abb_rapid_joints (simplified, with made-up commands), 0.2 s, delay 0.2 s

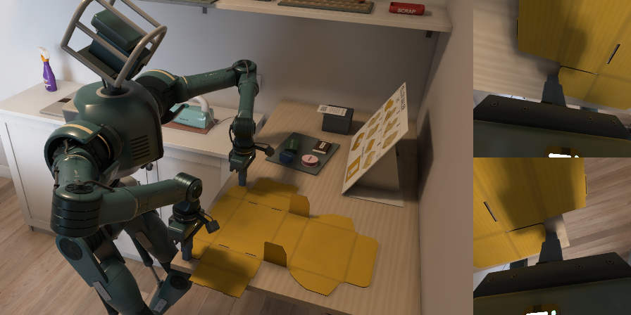R joints 114 54 -123 132 -89 74 -100, 331 -216 928, -1 -5 -100, -11 -99 5, 0. L joints 101 44 -108 123 -90 80 -108, 367 162 928, 0 5 -100, -9 -99 -5, 0. Torso joints 390. Base. Camera 692 -993 1726, -25 83 -51, 95 30 3
T_ROB_R: MoveAbsJ [113.6,54.4,-123.2,132.1,-89.4,74.1,-100.2], v10, fine, tool0;
T_ROB_R: g_MoveTo 0.0;
T_ROB_L: MoveAbsJ [101.0,44.3,-108.4,122.5,-89.5,79.7,-108.3], v10, fine, tool0;
T_ROB_L: g_MoveTo 0.0;
Set_torso [389.9];
Set_base [0.0,0.0,0.0];

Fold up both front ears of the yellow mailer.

T_ROB_R: MoveAbsJ [114.3,63.5,-120.3,133.2,-85.3,69.2,-108.4], v200, fine, tool0;
T_ROB_L: MoveAbsJ [100.1,51.1,-104.4,123.3,-84.5,74.3,-115.1], v150, fine, tool0;
Set_base [0.0,-0.2,0.0];
